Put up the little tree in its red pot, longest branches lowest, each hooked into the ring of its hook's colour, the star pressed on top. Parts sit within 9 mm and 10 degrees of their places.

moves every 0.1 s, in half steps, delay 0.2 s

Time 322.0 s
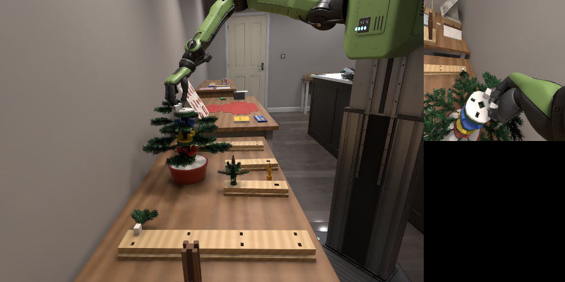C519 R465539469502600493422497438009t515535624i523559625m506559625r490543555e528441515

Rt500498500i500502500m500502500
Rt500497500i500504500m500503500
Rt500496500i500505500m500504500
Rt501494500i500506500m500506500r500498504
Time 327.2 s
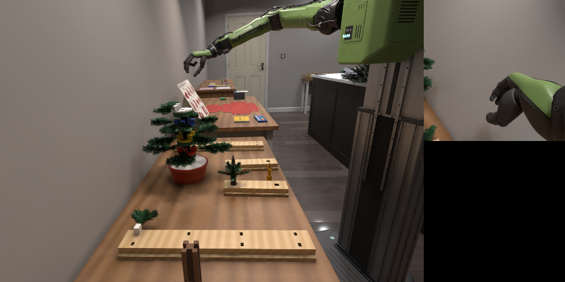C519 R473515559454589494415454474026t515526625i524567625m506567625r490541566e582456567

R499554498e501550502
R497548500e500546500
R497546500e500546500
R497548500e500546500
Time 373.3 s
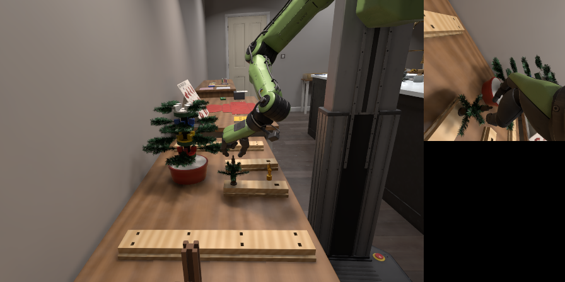C519 R512578433499588547401494510017t515525624i515569625m506544575r490541566e542498472

R502518499
hold
R500500500500500500500
Rt500505500i499496500
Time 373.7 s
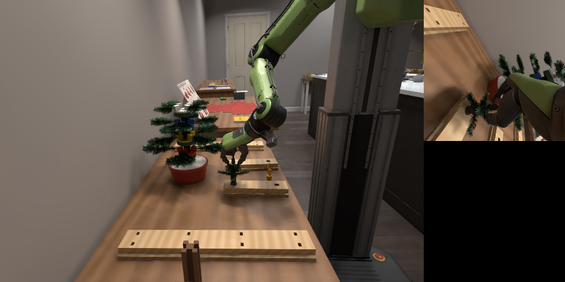C519 R512583433502589545401497510017t515525624i515569625m506544575r490541566e544501471

Rt500506500i499495500
Ri500495500
Rt500505500i501494500
Rt500504500i501494500
Rt500504500i500494500
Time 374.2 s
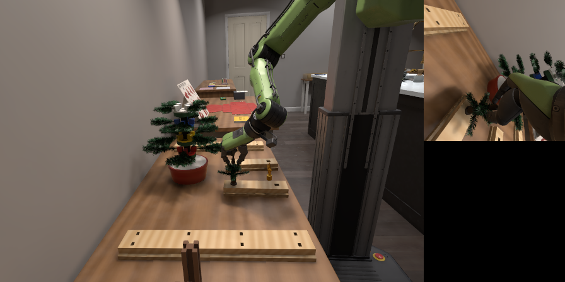C519 R512583433502589545401497510009t515530624i515565626m506544575r490541566e544501471

Rt500505500i500494500
Rt500505500i500494500
Rt500502499i500497499
Rt501506498i501493497m500500498r500500499
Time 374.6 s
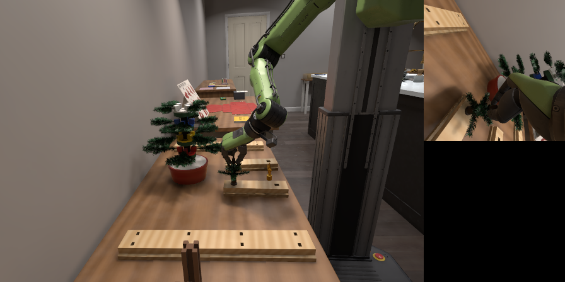C519 R512583433502589545401497510002t515534625i516559626m506544575r490541566e544501471

R502498499t502509497i502491496m500500497r500500497
R502488499501500502500t501509497
R504478499501500504500t501510497i501491497m500500497r500500497
R504472499501498504500m500500497r500500497
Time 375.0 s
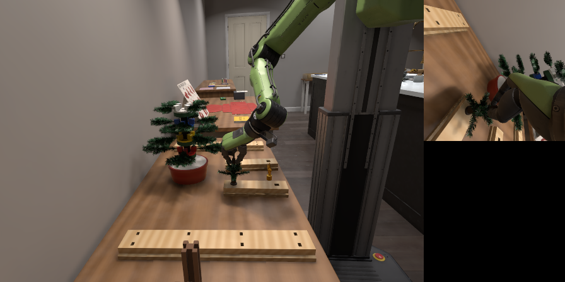C519 R512583433502589545401497510001t515534625i516557625m506544573r490541565e544501471

R504472499501498504500m500500497
R504472499m500500497r500500497
R504474499503500503500
R503484500m500500497r500501497
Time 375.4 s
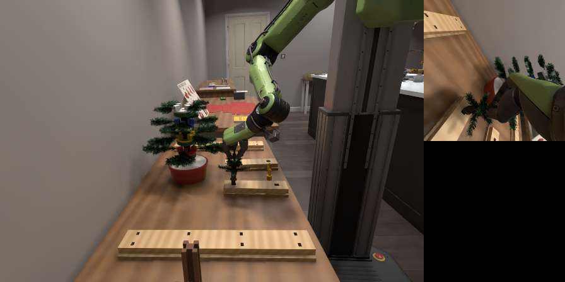C519 R513578432499589545401494509001t515535624i516557625m506544570r490541561e542498472

R502494499500500500500
Rm500500497r500501498
R500500500500500500500
Rm500500497r500501498
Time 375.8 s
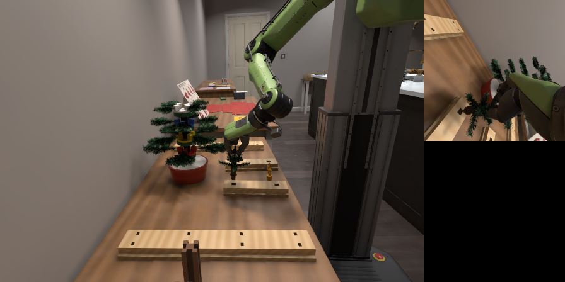C519 R513574432498589546401493509001t515535624i516557625m506544567r490542558e541497473

hold
hold
R497494481502494499500
R493486458502490496500
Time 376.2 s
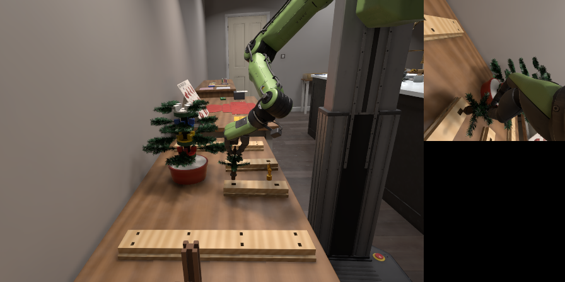C519 R513574432498589546401493509001t515535624i516557625m506544563r490543556e541497473

R487476437503484495500
R485470423508480493500
R482458410508476493500
R478450402508474493500
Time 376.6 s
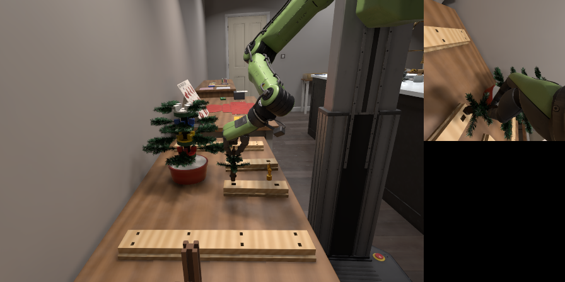C519 R511571423496588548400495500001t515535624i516557625m506544563r490543556e540498469

R477442401508472493500
R476436404509474495500
R475430408506474498500
R473426412504476499500
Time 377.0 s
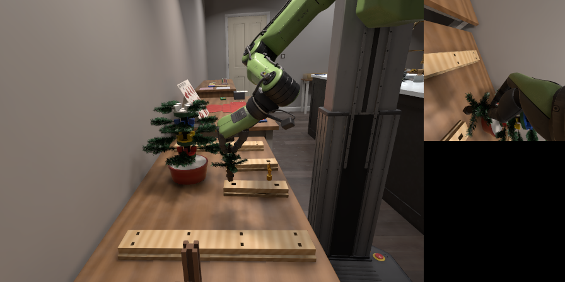C519 R506560403491585552402501481001t515535624i516557625m506544563r490543556e537501457

R473420417504478499500
R472418420503480500500
R471414424500480503500
R470410430500482503500
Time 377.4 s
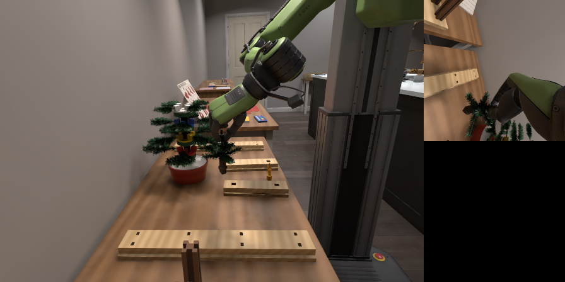C519 R500544385483583553406503465001t515535624i516557625m506544563r490543556e534500444

R470412439498484504500
R472418447497486505500
R476430457497488505500
R482444468498490504500
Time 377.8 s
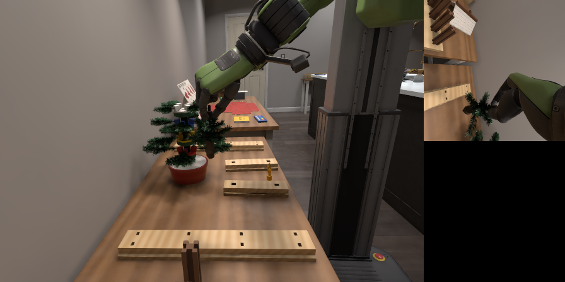C519 R494526370475583550411501454001t515535624i516557625m506544563r490543556e530496432

R488468484
R496488495
R501500502498500501500
R501500502
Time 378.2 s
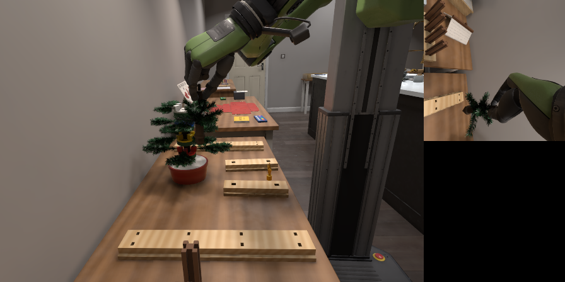C519 R490516364470583548414498449001t515535624i516557625m506544563r490543556e527493426

hold
hold
R502490499e502490499
R502474499e502474499
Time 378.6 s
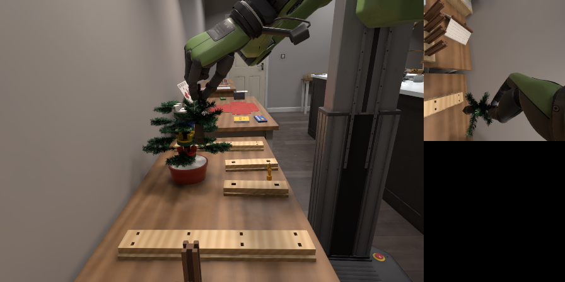C519 R490516365470583547414497449001t515535624i516557625m506544563r490543556e527492427

R501456502e499460498
R501450502e499454498
R501450502e499454498
R500458500e500458500
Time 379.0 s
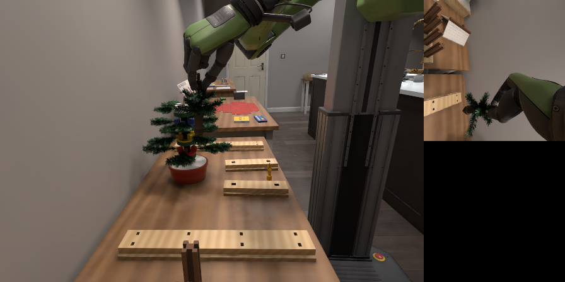C519 R490510365470583547414497449001t515535624i516557625m506544563r490543556e527488426

R500474500e501468502
hold
Rt502510497i501492497m500501499
hold
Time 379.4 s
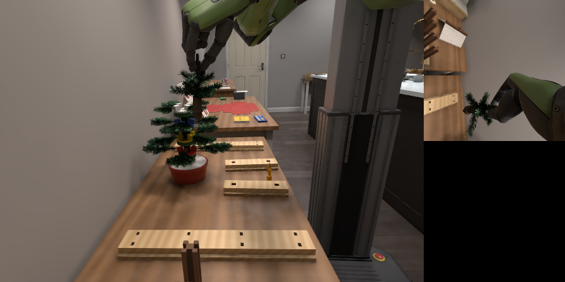C519 R490502365470583547414497449001t515535624i516557625m506544563r490543556e527479426

hold
hold
B500500498
B500500490
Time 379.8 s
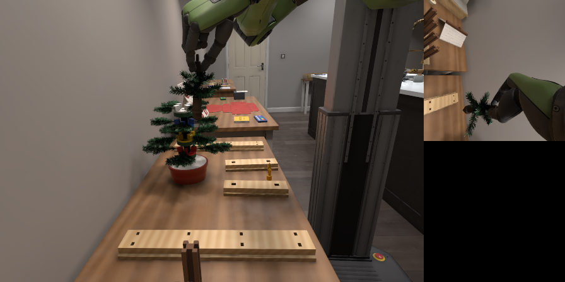C519 R490503365470583547414498449001t515535624i516557625m506545562r490543556e527479427

B500500476
R500500503 B500500462
R498500504 B500500450
B500500440
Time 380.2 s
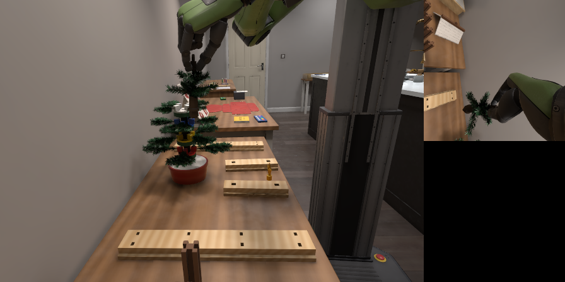C519 R487503371472583548412497453001t516535624i516557625m506545562r490543556e527479430

R500498503 B500500432
R501498502500502500500 B500500426
B500500423
B500500422
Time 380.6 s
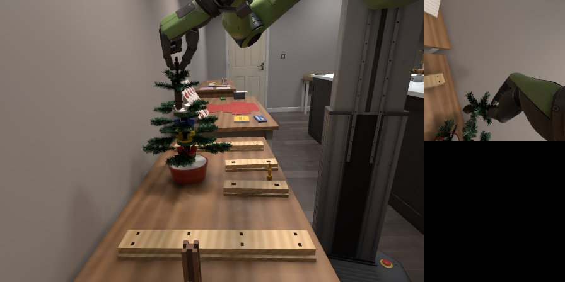C519 R475503400481583553405497470001t516535624i516557625m506545562r490543556e525479449

B500500422
B500500425
B500500431
B500500439
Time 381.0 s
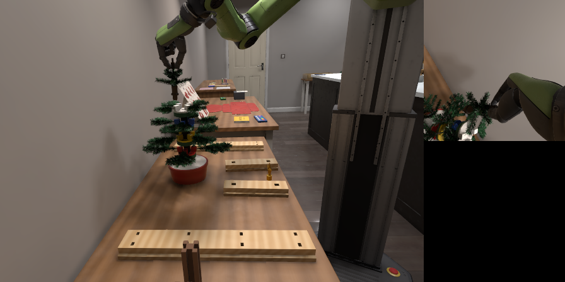C519 R468503438494583556400497493001t516535624i516557625m506545562r490543556e527479474

B500500449
B500500461
R500500497 B500500474
R500500497500498500500 B500500487
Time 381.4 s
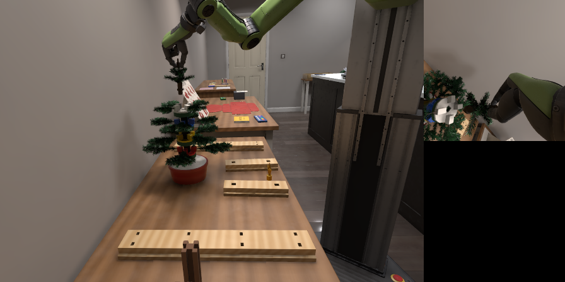C519 R468503467503583556401497510001t516535624i516557625m506545562r490543556e534479494

R499498496
R500498497
hold
hold
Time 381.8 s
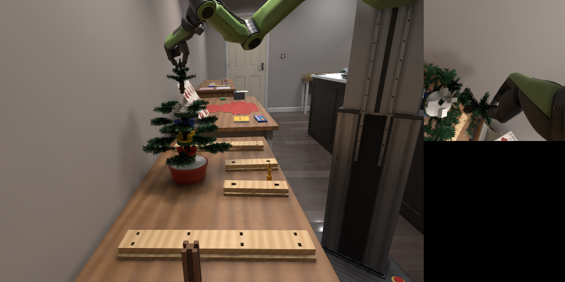C519 R469503473505583556401497512001t516535624i516557625m506545562r490543556e536479499

hold
R493494483496496501500
R487492467491492502500
R494500460490492504500
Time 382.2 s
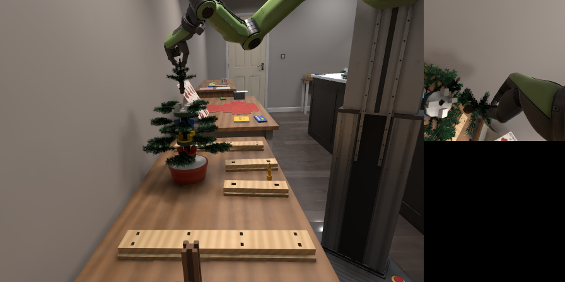C519 R469503472505583556401497512001t516535624i516557625m506545562r490543556e536479499

R508510466491494502500
R511510479
hold
R500500500500500500500
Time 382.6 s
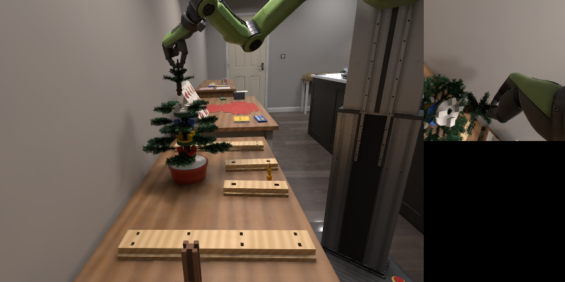C519 R468503465501587550400497507001t516535624i516557625m506545562r490543556e536481496

R499500498
hold
hold
hold
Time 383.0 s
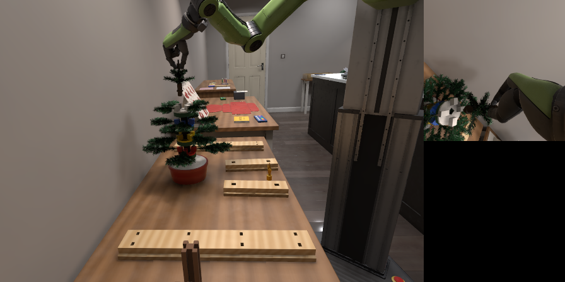C519 R468504465501587550400497507001t516535624i516557625m506545562r490543556e536481495

R502508493499500496500
R504518486498500491500
R504532489
R503538495497498497500
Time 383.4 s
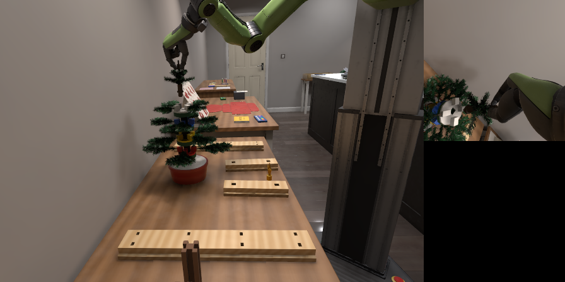C519 R468505464502587549400499507001t516535624i516557625m506545562r490543556e536482495

R503540500
R503536503497500500500
R501524502497500500500
R500512500
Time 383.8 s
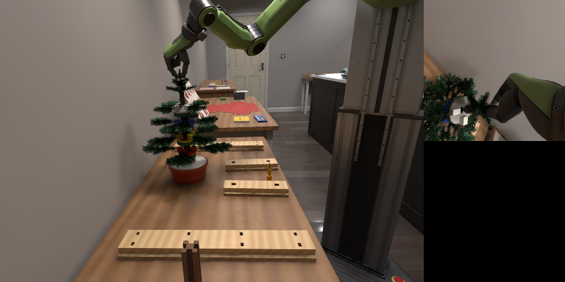C519 R469512463504588548400502506001t516535624i516557625m506545562r490543556e538484493

R499512498
R500514500
R501510502
R501506502500500500500
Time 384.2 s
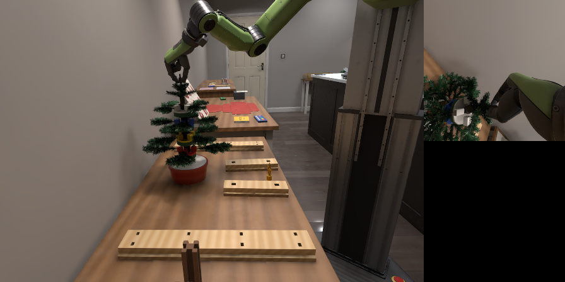C519 R469516463504588547400502506001t515535624i516557625m506545562r490543556e540486494

hold
hold
hold
hold
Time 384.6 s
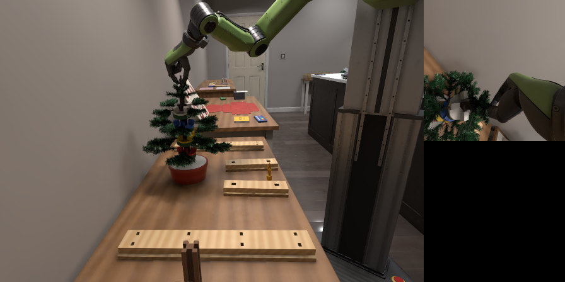C519 R469517463504588547400502506001t516535624i516557625m506545562r490543556e540486494

hold
hold
hold
Rt500510497
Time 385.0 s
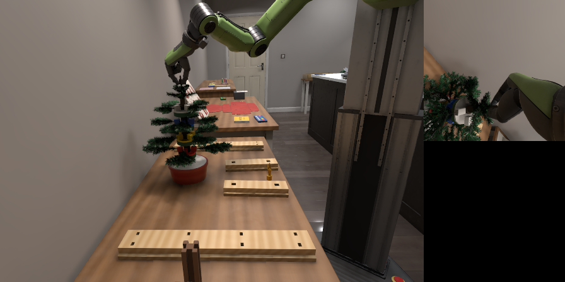C519 R469517463504588547400502506001t516535624i516557625m506545562r490543556e540486494

hold
hold
hold
hold
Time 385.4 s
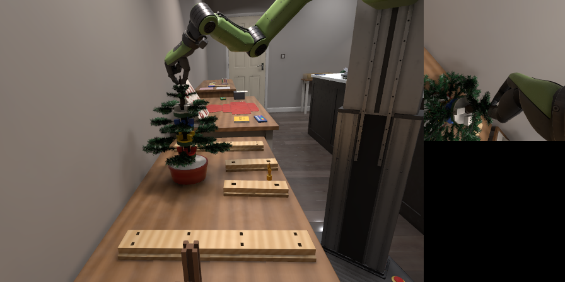C519 R469517463504588547400502506001t515536624i516557625m506545562r490543556e540486494

hold
hold
R500504500
R500510500
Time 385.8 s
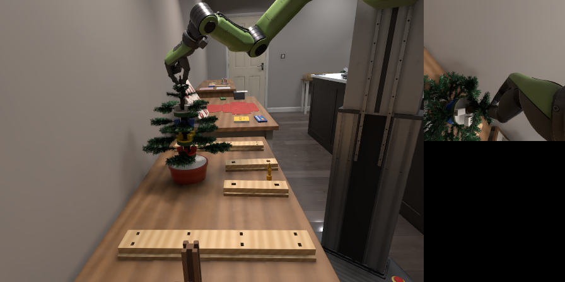C519 R469517463504588547400502506001t515536624i516557625m506545562r490543556e540486494

R500514500
R500512500500500500500
hold
R502502499500500500500t501507498i501493498
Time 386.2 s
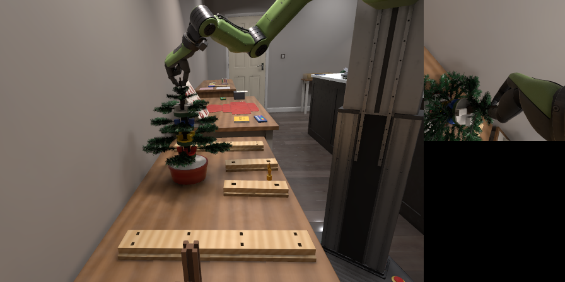C519 R469519463504589546400502505001t515536624i516557625m506545562r490543556e541486494

Rt500502499i500498499
Rt500499500i500501500
Rt500498500i500502500
Rt500497500i500503500
Rt500496500i499504500
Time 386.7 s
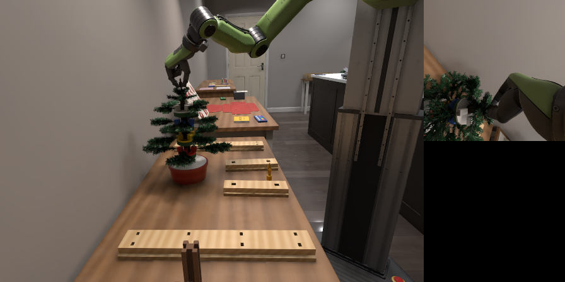C519 R469519463504589546400502505002t515534624i516558625m506545562r490543556e541486494

Rt500493500i499508500m500499505r500498504
Rm500499504r500497506
Rm500499508r500498508
Rm500500504
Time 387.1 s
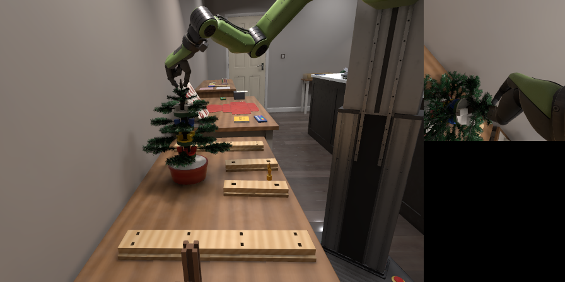C519 R469519463504589546400502505009t515530624i515563625m506545563r490542556e541486494

R500498500r500500504
R500488500m500500502r500500503
R500476500501502502500m500500502
R502470499m500500502
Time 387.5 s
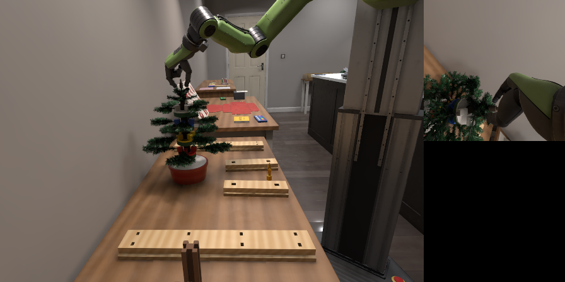C519 R469519463504589546400502505014t515526624i515568625m506544570r490540564e541486494

R502466499503500500500m500500502
R500460500504500502500m500500502
R500458500m500500502
R500472500501502502500m500500502
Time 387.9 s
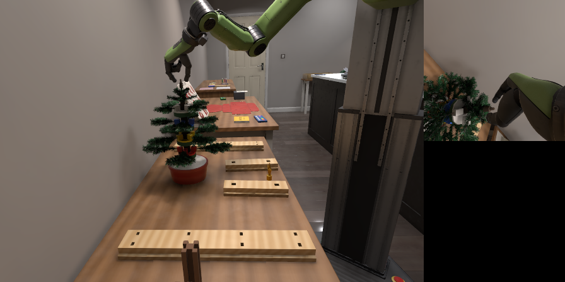C519 R469514463504588547400501506015t515526624i515568625m507544572r490540566e539485494

hold
R500498500
hold
hold
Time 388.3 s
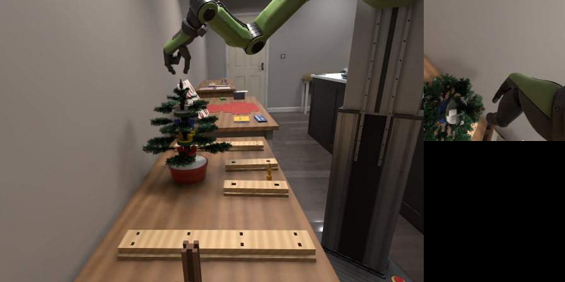C519 R469508463504587548400500507014t515526624i515568625m507543574r490540566e537483494

Rt500496501i500506501m499500504
Rt500484502i501517502m499504521
Rt500471501i504529501m498527543
Rt500467498i508531498m498549546
Rt500475496i506522496m501558529
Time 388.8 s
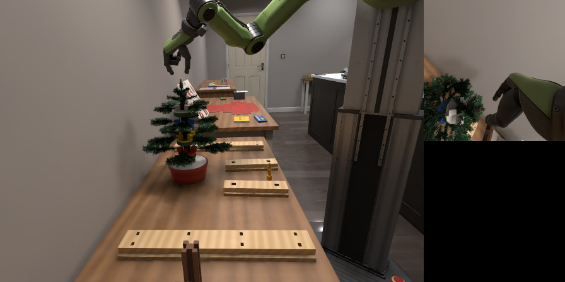C519 R469508463504587548400500507029t515518626i515579627m506544587r490540566e537483493

Rt500487497i505510497m502537508
Rm502520500
hold
hold
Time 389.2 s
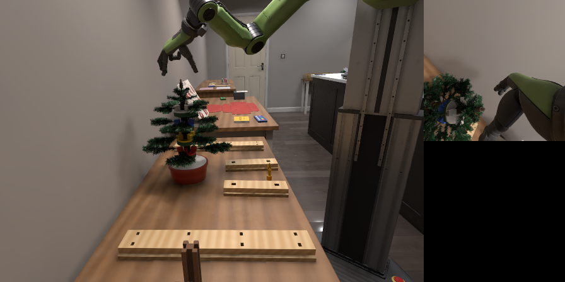C519 R469508463504587548400500507096t515488623i522602625m506601625r490540566e537483494

R509510516503506500500t500504501i501499500m500495500
R521522532504514499500t500512502i501491500m500488500
R532532549506520500500t500514501
R540540558506526500500t500513501m500488500
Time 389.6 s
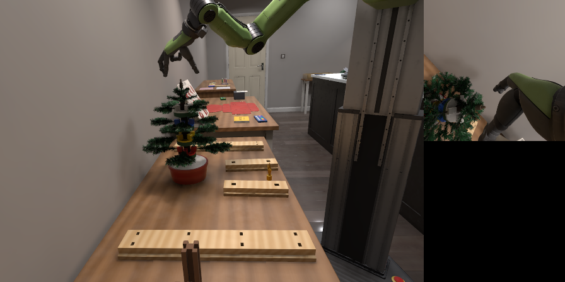C519 R470509465505587549400500510096t515490623i523599626m506603625r490540566e538483494

R552550566508530501500t500510500i500494499m500488500
R562560568508530501500t500511500i500491500m500488500
R573568561507526502500t500511500i500490500m500488500
R579572550504524502500t500510500i500490500m500488500
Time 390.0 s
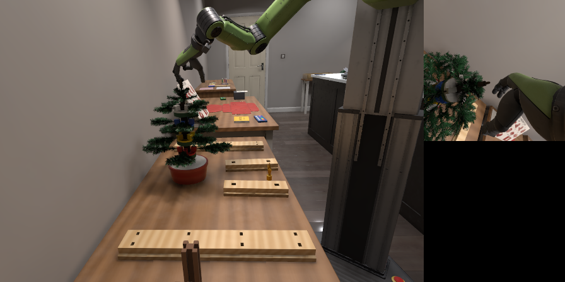C519 R480519478515585551404499529068t515505625i524589626m506587625r490540566e542483502

R584572541500520500500t500509500i500489500m500489500
R587572538499518498500t500508500i500493500m500495500
R588568537499518498500t500503500i500494500m500497500
R591566537499518496500t500503500
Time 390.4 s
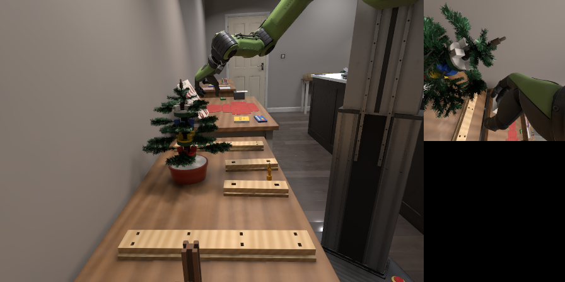C519 R497534488522584550410498544042t515518625i524576626m506573626r490540566e552485511

R594562537499518496500t501503499i500496499m500497499r500500499
R598558539497518497500t500502500i500499500m500499500r500501500
R601550539499518498500r500501500
R602544541500518497500r500500501
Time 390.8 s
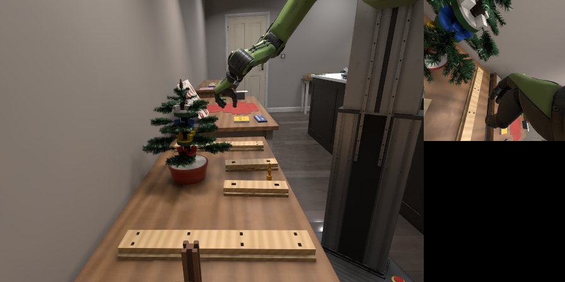C519 R517547496530584546417500555034t515522624i524571625m506571625r490540566e564488518

R604540542500518497500
R604536542500520497500
R606530542500520497500
R608524544502522499500
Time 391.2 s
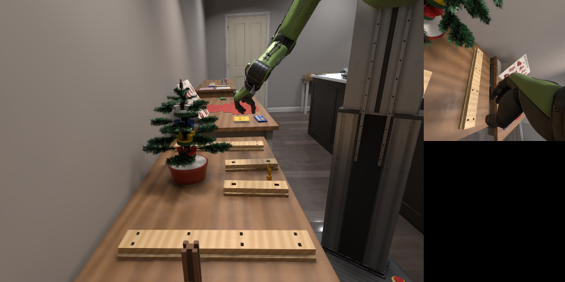C519 R538556505537584541424501566035t515522625i524572626m506571625r490540567e578487524

R604516542502520499500
R595510539502520499500
R580506533503518500500
R563504527503514500500
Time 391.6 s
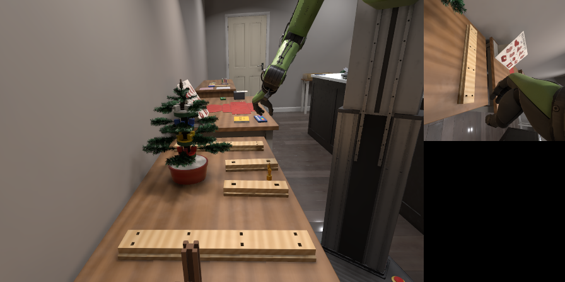C519 R560561514543583535435502576035t515522625i524572626m506571625r490540567e591483530

R536502514
hold
R502500499
hold
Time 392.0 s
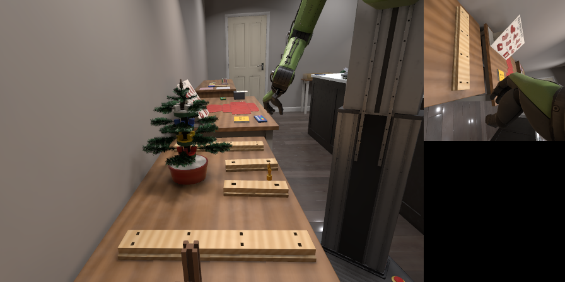C519 R572561518546583532442501581035t515522625i524572626m506571625r490540567e599480533

hold
B500500505
B500500513
B500500524
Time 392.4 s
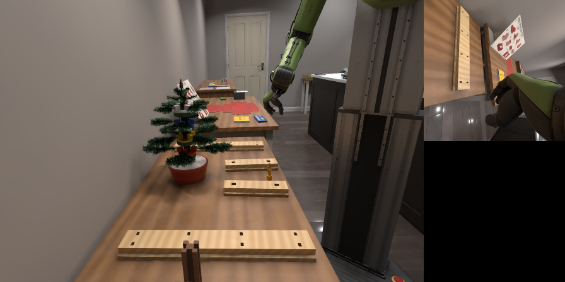C519 R572561518546583533442501581035t515522625i524572626m506571625r490540567e599480533

B500500533
R497500497 B500500543
B500500551
B500500559
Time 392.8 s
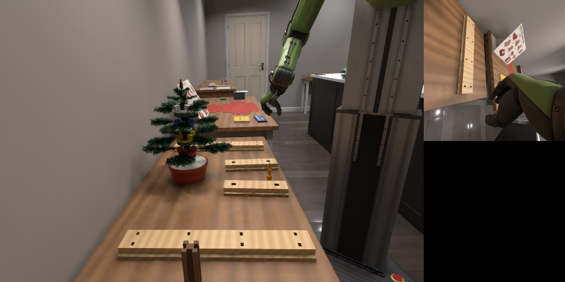C519 R567561513544583536436501577035t515522625i524572626m506571625r490540567e594480531

R500500500500500500500 B500500566
B500500571
B500500576
R500498497 B500500580
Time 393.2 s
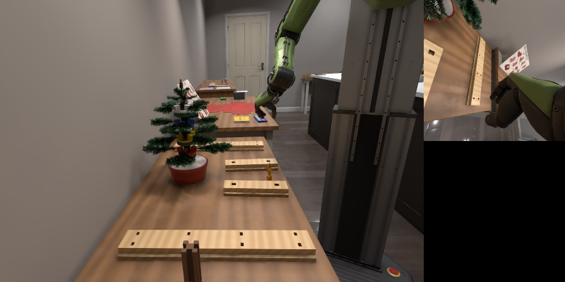C519 R556561499537583543423501564035t515522625i524572626m506571625r490540567e581480522

B500500583
B500500584
R500500500 B500500584
B500500584
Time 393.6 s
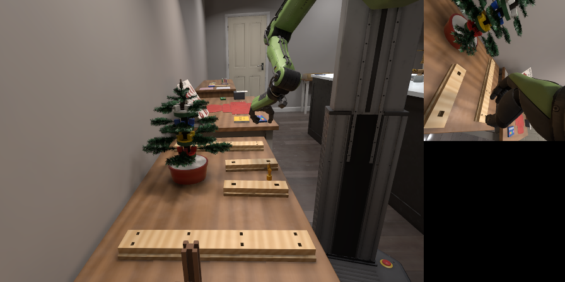C519 R547561479525583550410501544035t515522625i524572626m506571625r490540567e566480507

B500500581
B500500578
B500500573
B500500568
